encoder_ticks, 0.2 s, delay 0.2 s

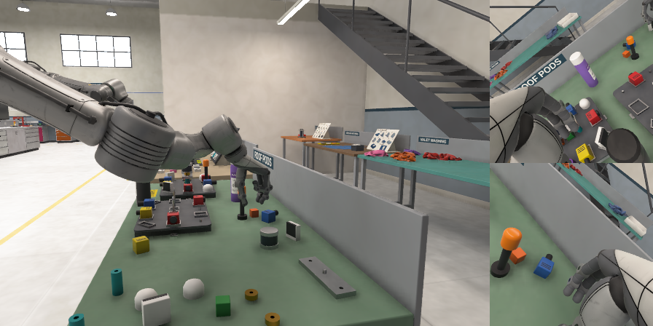R joints 49 38 -57 87 30 -66 60, 757 -184 105, 0 0 -100, 100 -1 0, 38, tips 14 24 134, 26 78 135, 7 77 135, -11 44 71. L joints 47 91 -57 123 68 -44 35, 592 391 259, -1 0 -100, -94 34 1, 45, tips 14 -20 134, 25 -81 136, 7 -81 135, -11 -44 71. Torso joints 764. Base. Camera 260 -934 349, 53 84 -15, 85 -53 -1
2610,2483,1398,3043,2393,1297,2733,38,14,24,134,26,78,135,7,77,135,-11,44,71,2581,3082,1403,3445,2817,1547,2445,45,14,-20,134,25,-81,136,7,-81,135,-11,-44,71,764,0,0,2048

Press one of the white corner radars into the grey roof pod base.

2647,2483,1403,2845,2483,1434,2597,38,14,23,134,26,77,135,8,77,135,-11,43,71,2580,3082,1403,3445,2817,1547,2445,45,14,-19,134,25,-81,136,7,-81,135,-11,-44,71,764,0,0,2048
